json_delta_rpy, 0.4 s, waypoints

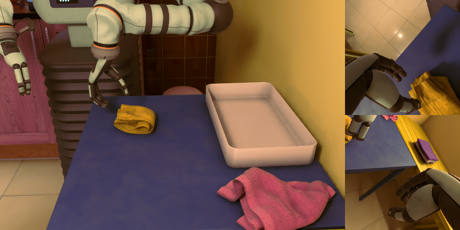R 435 -89 922, 1 0 -100, 86 50 1, 22, tips 13 22 105, 18 57 106, 4 57 105. L 421 129 886, 2 48 -88, 1 88 48, 46, tips 13 -10 105, 18 -68 105, 4 -69 105. Base. Camera 1234 259 1271, -88 2 -48, 2 100 -1

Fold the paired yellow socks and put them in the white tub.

{"right": {"position": {"x": -0.1, "y": 1.2, "z": 0.2}, "rotation": {"roll": -0.1, "pitch": 0.0, "yaw": 0.0}, "thumb": {"thumb_x": 0.0, "thumb_y": 0.1, "thumb_z": 0.0}, "index": {"index_x": 0.0, "index_y": 0.2, "index_z": 0.1}, "middle": {"middle_x": 0.0, "middle_y": -0.1, "middle_z": 0.0}}, "left": {"position": {"x": 3.7, "y": 41.3, "z": -3.9}, "rotation": {"roll": -25.5, "pitch": 0.7, "yaw": 1.7}, "grip": 0.56, "thumb": {"thumb_x": 0.1, "thumb_y": -0.1, "thumb_z": 0.0}, "index": {"index_x": 0.0, "index_y": 0.2, "index_z": 0.0}, "middle": {"middle_x": 0.0, "middle_y": -0.8, "middle_z": 0.3}}, "base": {"forward": 0.2, "left": 0.0, "turn_left": 0.0}}
